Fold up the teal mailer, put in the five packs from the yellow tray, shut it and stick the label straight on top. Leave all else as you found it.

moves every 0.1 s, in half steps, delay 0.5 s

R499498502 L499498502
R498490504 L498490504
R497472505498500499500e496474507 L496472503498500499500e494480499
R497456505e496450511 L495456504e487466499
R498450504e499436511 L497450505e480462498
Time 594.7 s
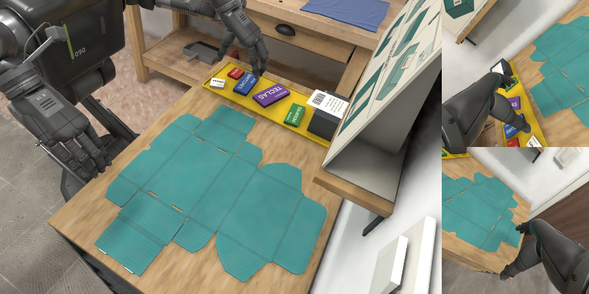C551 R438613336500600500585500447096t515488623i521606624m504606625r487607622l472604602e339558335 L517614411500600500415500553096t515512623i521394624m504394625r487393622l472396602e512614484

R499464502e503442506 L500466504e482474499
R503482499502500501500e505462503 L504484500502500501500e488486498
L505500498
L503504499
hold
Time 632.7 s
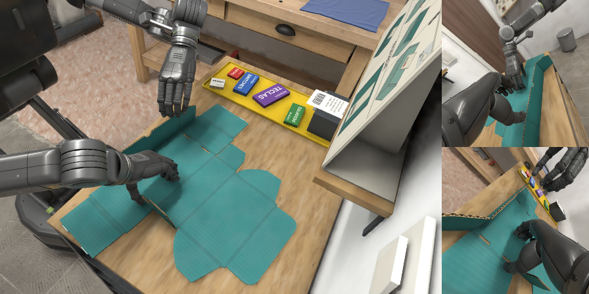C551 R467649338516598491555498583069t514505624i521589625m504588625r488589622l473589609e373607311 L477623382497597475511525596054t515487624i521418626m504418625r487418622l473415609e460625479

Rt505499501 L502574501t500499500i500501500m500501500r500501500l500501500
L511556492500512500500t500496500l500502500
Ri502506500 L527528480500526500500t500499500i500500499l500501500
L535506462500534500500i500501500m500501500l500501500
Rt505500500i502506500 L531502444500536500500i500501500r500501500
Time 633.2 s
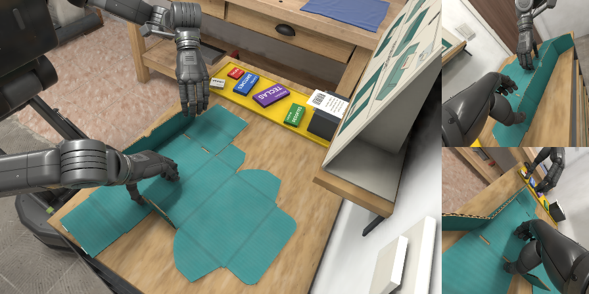C551 R467649338516598491555498583069t514504624i521589625m504588625r488589622l473589609e373607311 L484636390504597475484526595055t515488624i521418626m504418625r487418622l473415609e455632490

L518500451500526500500
L508498473
Rt506500500
Ri501505500 Lt499498500
hold
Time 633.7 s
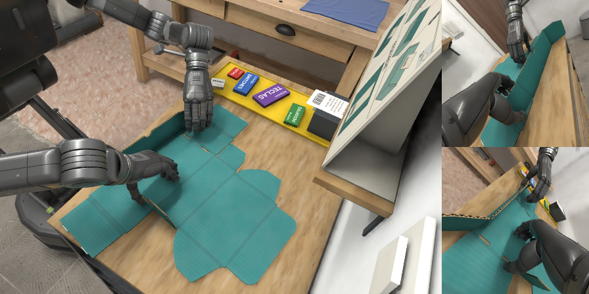C551 R467649338516598491555498583069t514504625i521589625m504588625r488589622l473589609e373607311 L488645386499597474501526597053t515487624i521419625m504419625r488418622l473417609e456632481

L498496492500504500500
Rt506501500i502505499 L490486469500518500500t499497500
L474472447500528500500
L457458446500526500500
Ri501504500 L442458461500520500500t501496500
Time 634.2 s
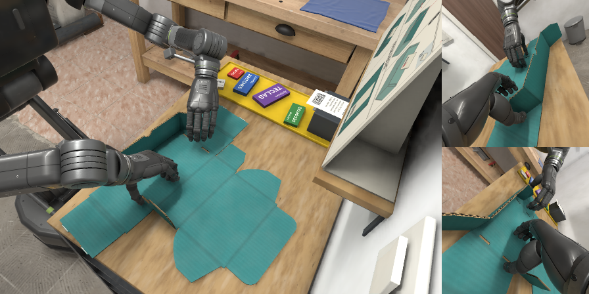C551 R467649338516598491555498583069t514504624i521589626m504588625r488589622l473589609e373607311 L490645381497597475509526596054t515488624i521419625m504419625r488419622l473417609e457631477

Rt506502501 L435470480
Ri501503501 L436488492500504500500
L449502502t502498500
Ri501503501 L463506505
L479506505t502499500
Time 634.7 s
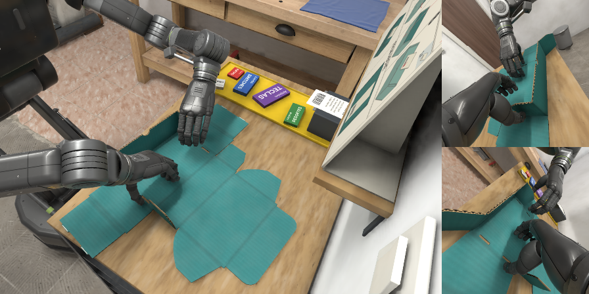C551 R467649338516598491555499583069t515504624i522590625m504588625r488589622l473589609e373607311 L483639372493597475525526593053t514488624i521420625m504419625r488419622l473417609e459627466

L498500504
Rt507503500i501503500 L532484504t507500500
L558462507
Rt507503501 L561430518t505502500
Rt507503501i501502500 L542422523t502502500
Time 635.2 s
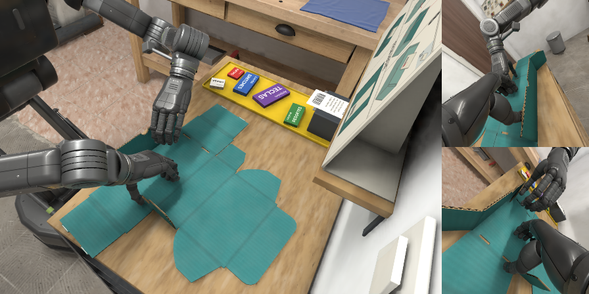C551 R467649338516598491555498584069t515504624i521589625m504588625r488589622l473589609e373607311 L471637371493597475528526593050t511485624i521420625m504419625r488419622l473417609e458630469

L523446517t499502500
Ri501502500 Lt497501500
hold
Ri501501500
hold
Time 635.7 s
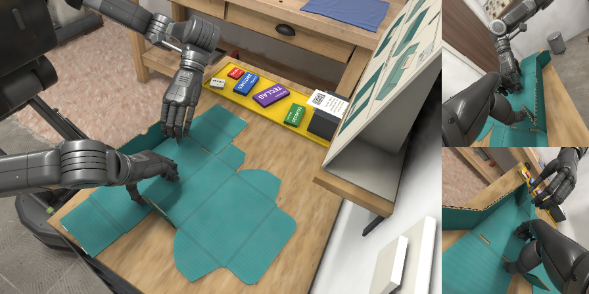C551 R467649338516598491555498584069t515505624i521589625m504588625r488589622l473589609e373607311 L480628373492597475528526593051t518485624i521420625m504419625r488419622l473417609e461622466

Rt508504500
Ri501501501
L503500504t500497500i500503500m500503500r500503500l500502500
R494530499 L509500521496498500500t500495500i500505500m500505500r500505500l500505500
R495524502i501500501 L519500540494496499500i500505500m500505500r500505500e499506543
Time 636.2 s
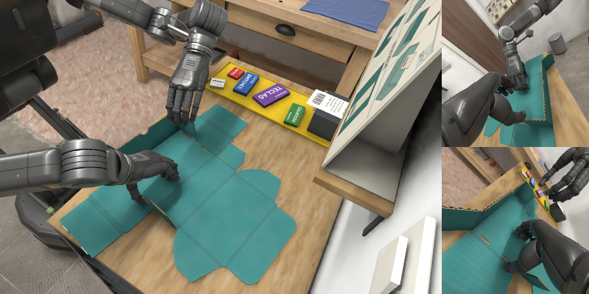C551 R467649338516598491555499584069t515505624i521589625m504588625r488589622l473589609e373607311 L481623375493597475528526593052t515487624i521420625m504419625r488419622l473417609e462620466

R495524504497498505500t508504501 L526502553492494498500t500496500i500505500m500505500r500505500l500505500
R496524507498494504500 L525500555492494498500t500496500i500505500m500505500r500505500l500505500
R497524510498488504500i501500500 L526502553492496498500
R497524514498482504500t504505500i501500500 L530504549492496498500t499500500i500501500m500501500
R498524517498478504500 L538510539494494499500t500493499i500504499m500502499
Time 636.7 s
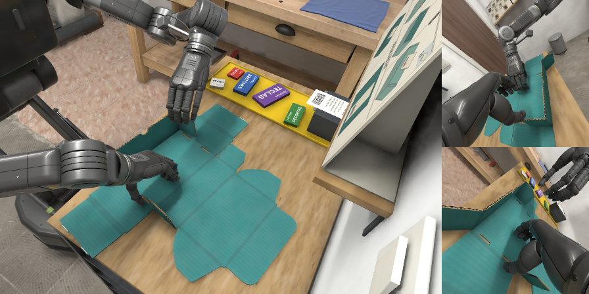C551 R467649338516598491555498584069t515505624i521590625m504588625r488589622l473589609e373607311 L482623376493596475527526592047t515484624i521422626m504422625r488422622l473419609e462621468

R497524519498478504500t501507500i503502500 L544514524494494499500t500499500i500501500m500501500
R497524519498482504500t499509500i503504500 L548518508492496498500t500497500i500503500
R496526516500486504500t498508501 L549520495492496498500t500501501i500498501
R496530511t497509500i504507500 L550522489493494496500i500499500
R495534509t496509501i504508500 L546520487493494496500t500501500
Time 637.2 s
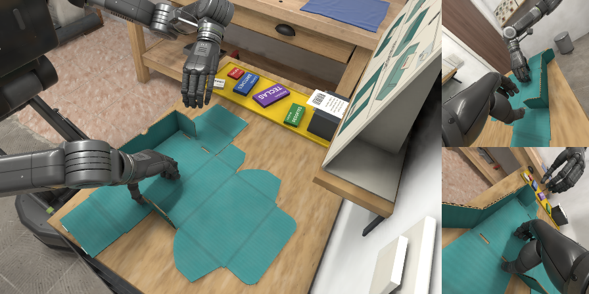C551 R468649339516598492547499588070t520502624i519586626m504588625r488589622l473589609e376607313 L490624390496594467523533591036t515480624i521428626m504428625r488428622l473426609e460624481

R496536507i505509500 L530514491
Rt495511500i505510500 L512504495
Rt495511500i506510500
R496536507499496502500t494512500i506511500
Rt495509500i507512500
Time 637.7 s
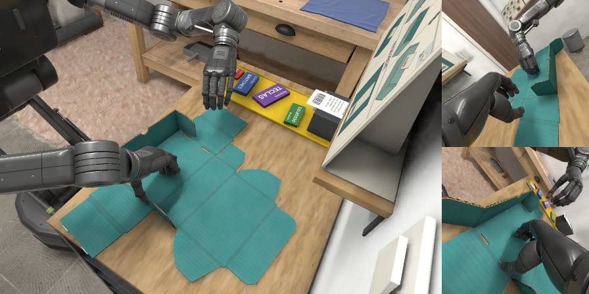C551 R468649341517598494538499592068t520502624i519584625m504588625r488589622l473589609e378607315 L502629390500592461520539590033t515477625i521429626m504429625r488428622l473426609e460625478

Rt494509500i507512500
Ri507512500
Rt493509500i507512499
Ri507512499 L504500502
Rt493510500i506512499
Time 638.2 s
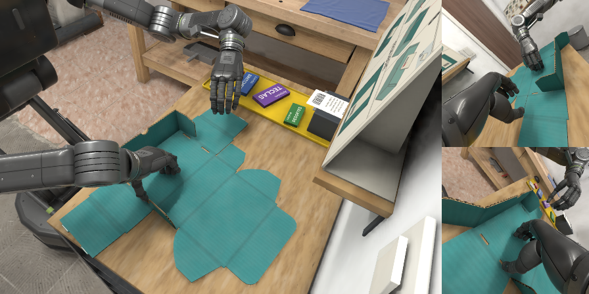C551 R468649341517598494539499592067t518504624i520585625m504588625r488589622l473589609e378607315 L505630389501591460519540590033t515478624i521429625m504429625r488428622l472426609e460625477

Rt493510500
L502500501
hold
Rt492510499i504509499
L513502480499490502500t500503500i500497500m500496500r500497500l500497500
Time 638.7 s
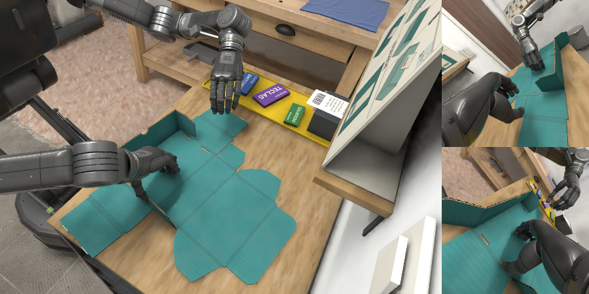C551 R468649341517598494539499592069t517504624i522589625m504588625r488589622l473589609e378607315 L505630389501591460519540590034t515478624i521429625m504429625r488428622l472426609e460624477

Rt492511499i503508499 L534508443498470504500
Ri503507500 L551512412497456505500i500497500m500497500
Rt501500500 L557514401497450505500
Rt502499501i503506501 L556514403495448504500
Rt503498501i502506500 L555520405495448504500
Rt503498501i502506500 L553534413496448503500
Rt504498500i502506500 L545556422498448504500
